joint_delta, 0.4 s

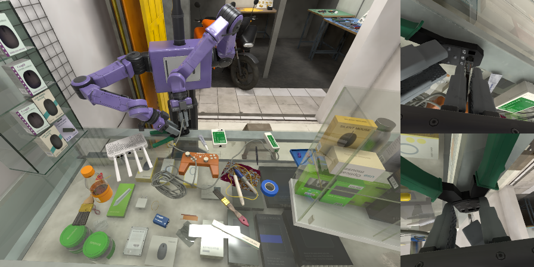R joints 78 59 97 114 -46 -69 -33, 438 -83 1032, -9 68 -73, -99 -13 0, 34. L joints 143 -4 53 111 -55 -57 120, 429 -37 1051, 42 5 -91, -13 99 -1, 10. Torso joints 812. Base. Camera 1117 -86 1608, -73 13 -67, 19 98 -1

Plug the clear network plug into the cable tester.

R493493492498480507496501 L506514510493521479485490 T499 B500500500
